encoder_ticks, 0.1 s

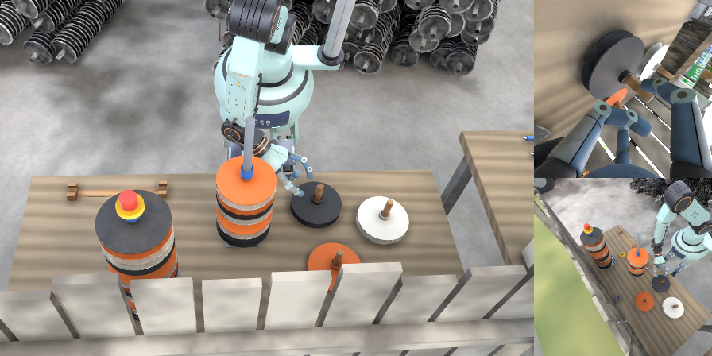R joints 20 32 140 -80 -57 -2, 339 68 90, 37 70 -61, 30 53 79, 53, tips 0 28 103, 33 19 147, -32 19 147. Torso joints 193. Base. Camera 1224 -177 1335, -59 10 -80, 7 99 7
2277,2416,3645,1134,1404,2030,53,0,28,103,33,19,147,-32,19,147,193,0,0,2048

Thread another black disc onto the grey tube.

2223,2472,3630,1224,1400,1978,53,0,28,102,33,19,147,-32,19,147,193,0,0,2048
